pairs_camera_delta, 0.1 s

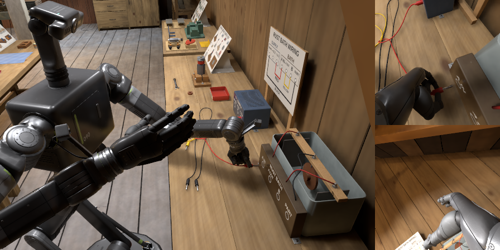R -48 -21 616, 49 -56 67, 75 -12 -65, 96, tips 15 -12 123, 21 106 124, 4 106 125, -13 107 122, -28 104 102. L 254 177 1167, 43 90 9, 11 5 -99, 2, tips 17 -34 106, 19 -57 109, 7 -46 62, -10 -44 55, -22 -42 51. Base. Camera 840, -3 -84 -55

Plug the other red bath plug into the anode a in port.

L: position x=+3 y=-1 z=+0 rotation rx=+0.2 ry=+1.6 rz=-2.4 grip=-2 thumb thumb_x=+2 thumb_y=-8 thumb_z=-3 index index_x=+2 index_y=+10 index_z=-6 middle middle_x=+0 middle_y=+0 middle_z=+0 ring ring_x=+0 ring_y=+0 ring_z=+0 little little_x=+0 little_y=+0 little_z=+0 | base forward=+0 left=+0 turn_left=+0.0
